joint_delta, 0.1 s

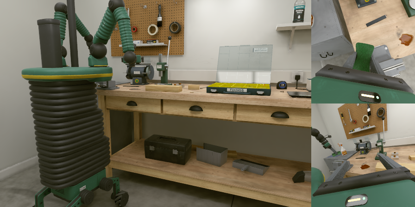R joints 98 31 2 139 52 92 7, 253 -340 891, 85 52 -7, 52 -85 2, 110. L joints -8 2 -8 131 11 25 145, 458 179 844, 38 -7 -92, -41 -90 -10, 48. Torso joints 706. Base. Camera -1073 -1311 879, 84 51 -17, 51 -86 -1

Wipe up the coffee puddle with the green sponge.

R501500500500499501500500 L500498500501500500501498 B490436489
